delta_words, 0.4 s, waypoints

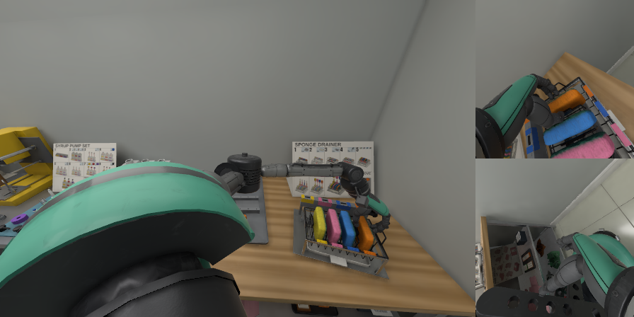R 149 720 -264, 11 9 99, 71 69 -14, 96, tips 15 -12 123, 21 106 124, 4 106 125, -13 107 122, -28 104 102. L 423 484 364, -2 100 1, -95 -2 32, 36, tips 15 -21 124, 23 -72 125, 6 -72 125, -10 -41 63, -21 -39 58. Base. Head 63 28. Camera 1421, -2 49 87, 100 4 0

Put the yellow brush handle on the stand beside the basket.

R right 0t500500500i500500500m500500500r500500500l500500500 L up 42 tipaway 0 open 1t500501500i500500500m500500500r500500502l500500501 B500500500 E499500
